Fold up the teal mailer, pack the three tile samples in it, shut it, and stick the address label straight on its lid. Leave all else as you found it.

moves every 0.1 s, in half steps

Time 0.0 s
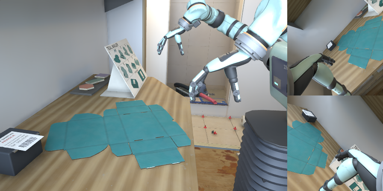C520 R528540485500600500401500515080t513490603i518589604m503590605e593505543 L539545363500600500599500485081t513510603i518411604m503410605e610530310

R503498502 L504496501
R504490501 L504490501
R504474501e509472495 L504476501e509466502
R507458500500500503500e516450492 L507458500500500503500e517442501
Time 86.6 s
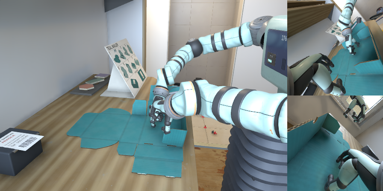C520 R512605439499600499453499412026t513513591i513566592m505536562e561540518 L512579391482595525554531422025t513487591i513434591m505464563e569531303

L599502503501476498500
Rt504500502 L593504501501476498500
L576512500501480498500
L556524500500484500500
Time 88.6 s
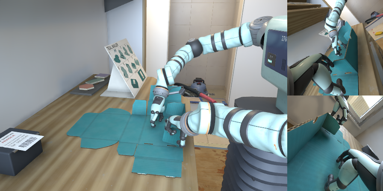C520 R512605439499600499453499412026t513513590i513566591m505536562e561540518 L521593396485595527546531417025t513487591i513434591m505464563e571537303

R503520500 L486498535500532497500
L490496535500532500500e434438543
Rt504500502i498505504 L495496536499532502500e452472539
L505498539500532500500e474514528
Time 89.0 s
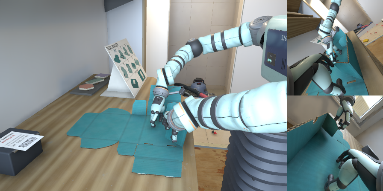C520 R512605439499600499453499412026t513513590i513566591m505536562e561539518 L519593403490595529528531409025t513487591i513434591m505464563e558526311

L515498542501534498500e485540523
Rt504501501 L522498540501534498500e489544524
Ri499506503 L526498538500534500500
L532498534500530500500
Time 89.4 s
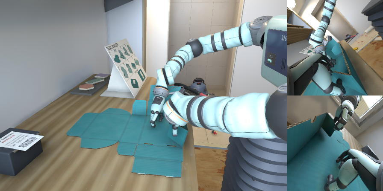C520 R512605439499600499452499412026t514512591i513566592m505536562e561540518 L525593413500595531501531405025t513487591i513434591m505464563e554534316

L536498528500522500500
L537498521
L535498514t500501500
L522498507
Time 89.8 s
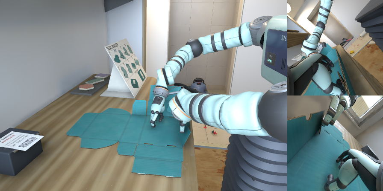C520 R512605439499600499452499412026t514513590i513566592m505536562e561540518 L532592417501595531494531405025t513487591i513434591m505464563e553534318

Ri498506503
Rt504501501 L500500500t501500500
hold
hold
L498494499501502498500
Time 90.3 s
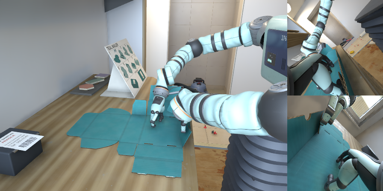C520 R512605439499600499452499412026t514513590i513566592m505536562e561540518 L533593418502595531494531405026t513487591i513434591m505464563e553534318

Rt504502501 L491474495500506500500
L490454490500508500500t501499500
L515456484500510500500
Ri499506502 L543472480500512500500
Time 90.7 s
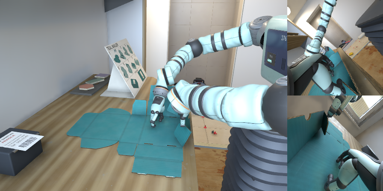C520 R512605439499600499452499412025t514513590i513566591m505536562e561540518 L532586416503595531490531405025t513487591i513434591m505464563e554531316

L561496479
L563516483t499500500e519494479
L541536489e509510495
Rt504501502 L511548496
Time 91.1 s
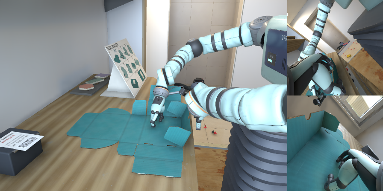C520 R512605439499600499452499412025t514513590i513566591m505536562e561540518 L544587412504595531486531406025t513487591i513434591m505464563e557530312

Ri499505503 L483534502
L460514507
L451504508
Rt503500502i498504503 L452502506m500500501
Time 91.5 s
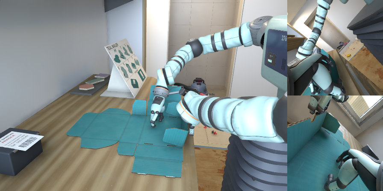C520 R512605439499600499452499412025t514513590i513566591m505536562e561540518 L538593413504595531486531406025t513487591i513434591m505463561e556535315

L469504504
L488494499
L490468493500494500500
L483444487500488500500
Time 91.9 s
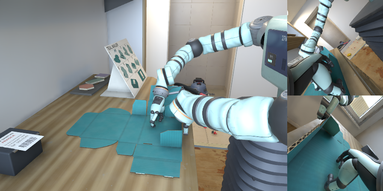C520 R512605439499600499452499412025t514513590i513566591m505536562e561540518 L534591413504595531487531406025t513487591i513434591m505464563e556535315

L459450484500482497500
L435468486500480497500e494472498
L418486482500478500500
L410496479500478500500
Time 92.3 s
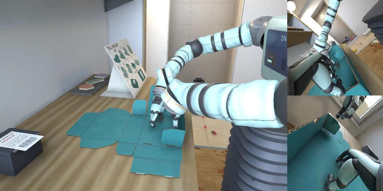C520 R512605439499600499452499412025t514513590i513566591m505536562e561540518 L521583409500595531501531405025t513487591i513434591m505464563e555529314

L412508470500478500500
Rt502499502i499503503 L414516461500480503500
L415522457499482502500
L416526455499480502500
